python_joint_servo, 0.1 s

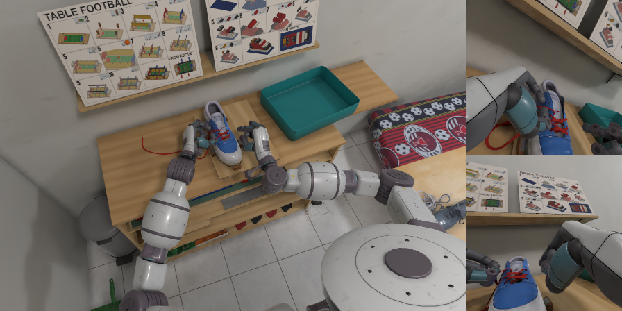R joints 83 35 -70 113 -37 -73 121, 839 -28 892, 86 29 -41, 50 -50 71, 0, tips 30 55 100, 26 60 154, 8 54 93. L joints 72 38 -37 100 47 -33 72, 885 82 880, 28 -85 -45, -96 -23 -16, 3, tips 24 -41 133, 27 -75 135, 9 -54 92. Torso joints 316. Base. Camera 176 271 1826, 51 -20 -84, -37 -93 0
right.servo_j([1.453, 0.607, -1.230, 1.966, -0.645, -1.282, 2.105])
right.gripper.move(0.000)
right.move_thumb(0.030, 0.055, 0.100)
right.move_index(0.026, 0.060, 0.154)
right.move_middle(0.008, 0.054, 0.093)
left.servo_j([1.264, 0.666, -0.653, 1.748, 0.814, -0.572, 1.259])
left.gripper.move(0.003)
left.move_thumb(0.024, -0.041, 0.133)
left.move_index(0.027, -0.075, 0.135)
left.move_middle(0.009, -0.054, 0.092)
torso.move(0.316)
base.move(0.000, 0.000, 0.000)

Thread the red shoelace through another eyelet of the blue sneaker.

right.move_index(0.026, 0.059, 0.154)
left.servo_j([1.332, 0.682, -0.690, 1.774, 0.782, -0.705, 1.236])
left.gripper.move(0.001)
left.move_thumb(0.024, -0.043, 0.133)
left.move_index(0.026, -0.074, 0.135)
left.move_middle(0.009, -0.055, 0.092)
